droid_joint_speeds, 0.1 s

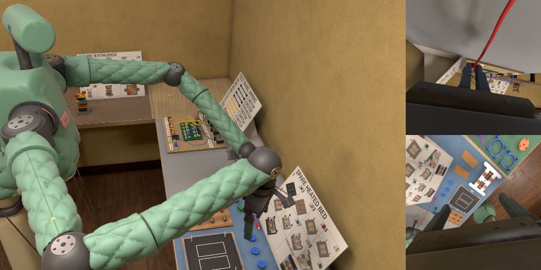R joints 98 75 -90 98 -87 97 -116, 730 -596 433, 0 0 -100, -65 -76 0, 110. L joints 83 13 -120 66 72 -102 -28, 887 167 78, -6 76 -65, -100 -8 0, 11. Torso joints 813. Base. Camera 423 -1307 1246, 17 81 -56, 98 -19 2

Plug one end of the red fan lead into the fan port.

[0.01, 0.00, 0.00, -0.01, 0.01, 0.01, -0.01, 0.00, 0.23, 0.62, 0.40, 0.67, 0.43, 0.06, 0.62, 1.00, -0.010, 0.000, 0.000, 0.00]
